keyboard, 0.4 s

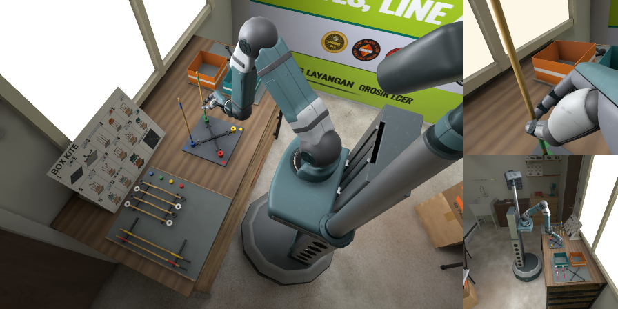R -151 935 754, -78 63 5, 7 2 100, 0, tips 15 39 124, 16 57 126, 6 40 64. Base. Camera 1076, -3 88 48, 100 3 0

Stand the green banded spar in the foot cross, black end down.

> z6 thumb 0 -10 0 index -1 8 0 middle 0 2 5
